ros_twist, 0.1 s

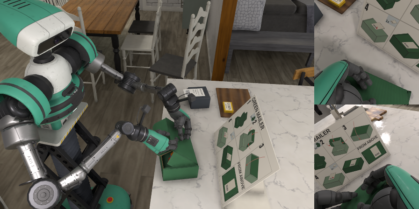R 507 -14 192, 31 78 -54, 84 -50 -24, 24, tips 15 27 125, 23 66 126, 6 67 126, -10 41 67, -22 39 60. L 554 51 142, 18 -59 -78, -38 -78 50, 25, tips 15 -27 124, 23 -66 125, 6 -66 125, -10 -40 66, -21 -39 60. Base. Camera 629 -768 961, -18 77 -62, 97 23 0

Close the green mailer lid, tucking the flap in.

right_twist: {linear: {x: -0.157, y: 0.017, z: -0.004}, angular: {x: 0.00, y: 0.00, z: 0.00}}
right_gripper: {position: 0.024}
right_thumb: {thumb_x: 0.000, thumb_y: 0.000, thumb_z: 0.000}
right_index: {index_x: 0.000, index_y: 0.000, index_z: 0.000}
right_middle: {middle_x: 0.000, middle_y: 0.000, middle_z: 0.000}
right_ring: {ring_x: 0.001, ring_y: -0.002, ring_z: -0.012}
right_little: {little_x: 0.000, little_y: 0.000, little_z: 0.000}
left_twist: {linear: {x: 0.000, y: 0.000, z: 0.000}, angular: {x: 0.00, y: 0.00, z: 0.00}}
left_gripper: {position: 0.025}
left_thumb: {thumb_x: 0.000, thumb_y: 0.000, thumb_z: 0.000}
left_index: {index_x: 0.000, index_y: 0.000, index_z: 0.000}
left_middle: {middle_x: 0.000, middle_y: 0.000, middle_z: 0.000}
left_ring: {ring_x: 0.000, ring_y: 0.000, ring_z: 0.000}
left_little: {little_x: 0.000, little_y: 0.000, little_z: 0.000}
cmd_vel: {linear: {x: 0.000, y: 0.000}, angular: {z: 0.00}}
